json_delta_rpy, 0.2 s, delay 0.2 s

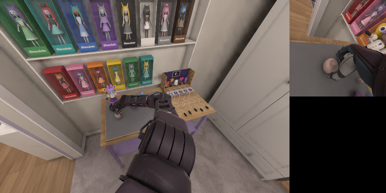R 469 -440 866, 0 0 -100, 99 -14 0, 59, tips 13 3 105, 20 74 105, 5 74 105, -8 34 55, -18 33 50. Base. Head -68 43. Camera 81 -80 1499, 27 -67 -69, -93 -38 0

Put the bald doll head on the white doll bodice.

{"arm": {"position": {"x": -0.1, "y": -0.5, "z": -4.9}, "grip": 0.69, "thumb": {"thumb_x": 0.0, "thumb_y": -1.1, "thumb_z": 0.0}, "middle": {"middle_x": 0.0, "middle_y": 1.1, "middle_z": 0.0}}}
